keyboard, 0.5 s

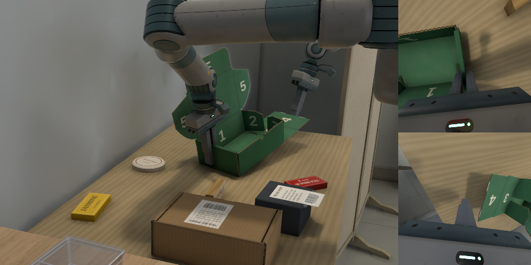R 352 502 1745, -27 94 -22, -62 -35 -70, 0. L 52 540 1423, 14 97 20, -65 24 -72, 9. Base. Camera 573, 1 31 95, 100 -3 0

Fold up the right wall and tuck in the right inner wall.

R> a51 f21 s56 L> d1 k1 j1 x9
